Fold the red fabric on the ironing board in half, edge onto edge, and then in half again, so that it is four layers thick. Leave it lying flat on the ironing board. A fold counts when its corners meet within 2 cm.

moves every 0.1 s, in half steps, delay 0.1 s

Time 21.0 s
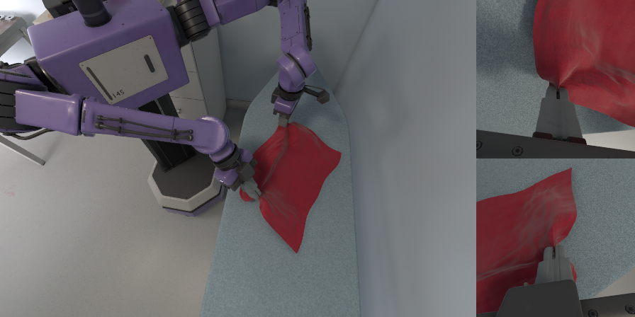C561 R504638302544582464436500423002e403556316 L532638361500600500448500415002e530580446

R438426586500532500500e474422560 L518408536501530502500
R444424584500530500500 L515406531503530500500
R448422582501528502500 L513404528502528499500
R452420578501526502500 L510402525502526499500
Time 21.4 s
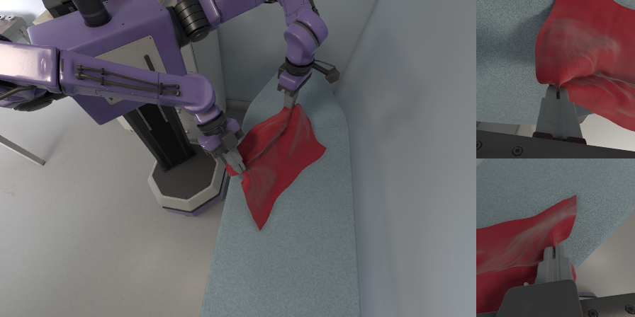C561 R494626316538582456424501435002e399544325 L535623367500600500434500425002e529579450

R456420573501524502500 L508404521500524500500
R464430560498520501500 L506414518500518500500
R475444547500516500500 L502432513500514500500
R484466529 L501458509
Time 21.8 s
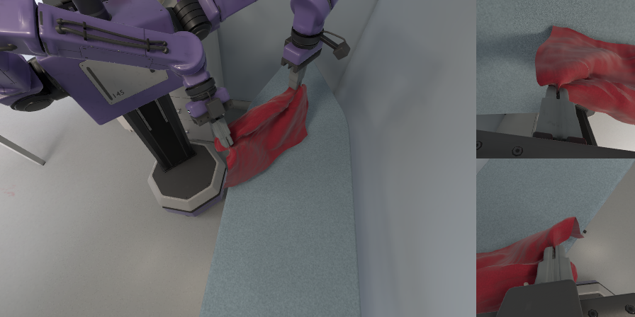C561 R487613328532582452416500446002e395537332 L536607370500600499424500435002e527575451

hold
R498494504501502502500
hold
hold
